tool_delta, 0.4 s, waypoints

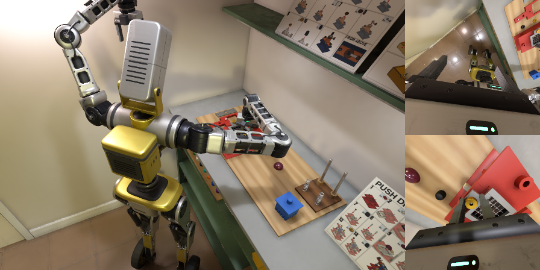R 226 858 972, 0 100 0, -98 0 21, 32. L -306 420 1105, 0 100 0, 93 0 -36, 110. Base. Camera 987, 0 66 75, 100 0 0

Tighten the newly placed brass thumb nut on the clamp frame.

R500500500500500524468 L500500500 B500500500
